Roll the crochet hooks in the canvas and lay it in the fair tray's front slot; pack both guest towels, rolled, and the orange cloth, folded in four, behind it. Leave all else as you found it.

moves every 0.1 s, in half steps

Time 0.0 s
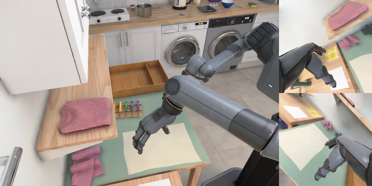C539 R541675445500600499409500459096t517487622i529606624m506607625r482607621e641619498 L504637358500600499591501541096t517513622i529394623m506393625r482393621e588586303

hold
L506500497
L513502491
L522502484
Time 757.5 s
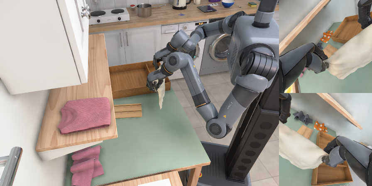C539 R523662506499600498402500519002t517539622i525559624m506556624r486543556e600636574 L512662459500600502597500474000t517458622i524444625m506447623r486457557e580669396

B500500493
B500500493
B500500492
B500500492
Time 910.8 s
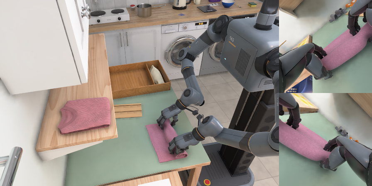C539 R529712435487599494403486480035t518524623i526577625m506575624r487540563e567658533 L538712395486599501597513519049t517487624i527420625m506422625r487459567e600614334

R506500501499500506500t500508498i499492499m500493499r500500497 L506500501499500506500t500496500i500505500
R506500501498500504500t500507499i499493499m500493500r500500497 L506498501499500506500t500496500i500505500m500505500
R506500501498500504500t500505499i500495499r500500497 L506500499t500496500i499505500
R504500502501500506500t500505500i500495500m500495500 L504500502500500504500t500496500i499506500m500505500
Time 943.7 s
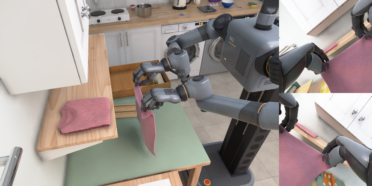C539 R493636434441579485422439485000t518543621i525560624m506558623r486543556e547636532 L500636393439579492578561515002t518460622i525441624m506442623r486457556e604590332

Le506522495
Le507536493
Le508544495
Le509546493
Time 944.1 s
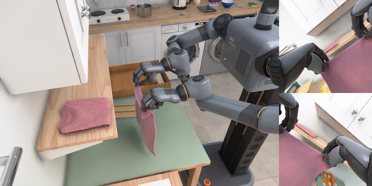C539 R493636434441579485422439485000t518543621i525560624m506558623r486543556e547636532 L500636393439579492578561515002t518460622i525441624m506442623r486457556e605596331

Re500498498 Le510548495
Le508548499
Le510550499
Le510554501
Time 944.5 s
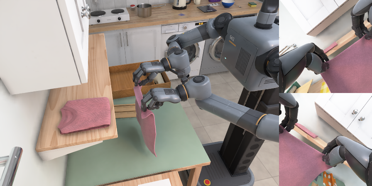C539 R493635434441579485422439485000t518543621i525560624m506558623r486543556e547635532 L500635393439579492578561515002t518460622i525441624m506442623r486457556e607607331

Le509560505
L500498498e509562509
Le511570513
Le512572517
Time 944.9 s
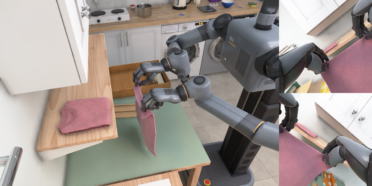C539 R493636434441579485422439485000t518543621i525560624m506558623r486543556e547636532 L500636393439579492578561514002t518460622i525441624m506442623r486457556e609621333

Le510574523
Le511578529
L500500498e510578535
Le508578541
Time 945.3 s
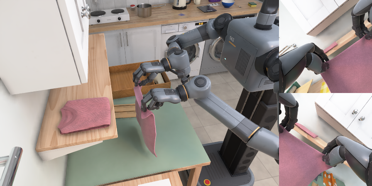C539 R493636434441579485422439485000t518543621i525560624m506558623r486543556e547636532 L500636393439579492578561514002t518460622i525441624m506442623r486457556e611637339

Le509578549
L502498500500498500500e508576557
Le507572564
Le507568568
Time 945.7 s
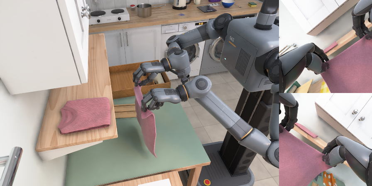C539 R493636433441579485422439485000t518543621i525560624m506558623r486543556e547636532 L501635393439579492578561515002t518460622i525441624m506442623r486457556e613654351

L500500498e506564574
Le506558578
Le504550582
Le503546586
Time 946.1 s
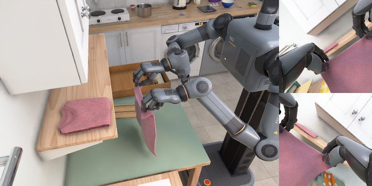C539 R493636433441579485422439485000t518543621i525560624m506558623r486543556e547636532 L500636393439579492578561515002t518460622i525441624m506442623r486457556e614666368

L502500500e501538590
R517502504501500492500 L518502502501500492500e499528583
R568508515506500465500e500504496 L570508513506498465500e491512549
R615526524512500442500e505516487 L615524524512498440500
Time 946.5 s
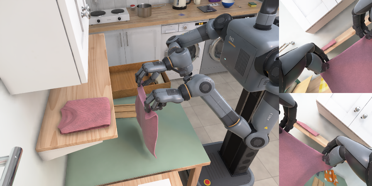C539 R499637435451586486416449484000t518543621i525560624m506558623r486543556e547636532 L507637395449586494584551517002t518460622i525441624m506442623r486457556e613672385

R631558525515500432500e516534484 L631554527513500432500e501502508
R623590523515500434500e529548487 L623588523513502434500m500506498e532506503
R609616523514500442500m500494498e544556501 L609616521510500441500e569512507
R597634520511500453500e554558517 L597630520509500451500e600512512
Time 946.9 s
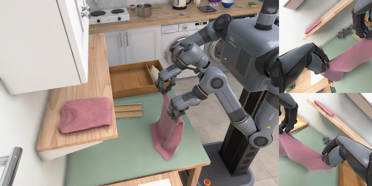C539 R527656440494600495402493481000t518542621i525559624m506557623r486543556e554646530 L535656400493600503598507519002t517461622i525442624m506443623r486457556e621674387

R588640519508500463500e559550528 L588636519506500463500t502485494i499509497
R582638518505500473500e560540534 L582636516503500474500
R574632514504500483500e558532534 L574630514502500482500
R564620513503500490500e551526531 L564618511503500490500
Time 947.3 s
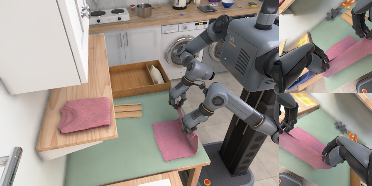C539 R545685443515599500403515481000t517541622i525559624m506557623r486543556e566655537 L553685403514599506597485519002t517461622i524443624m506443623r486457556e649672389

R554602513e543520526 L555600510t502484494
R545582511e534514521 L545578509
R535560508 L535558508m500506498
R525540505 L525540505
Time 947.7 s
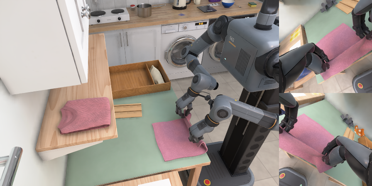C539 R555703445517599500403517482000t517541622i525559624m506557623r486543556e574659541 L563703405516598507597483519002t517461623i524443624m506444623r486457556e666666390

R515526505 L514526503
R506518503 L506516501
hold
hold
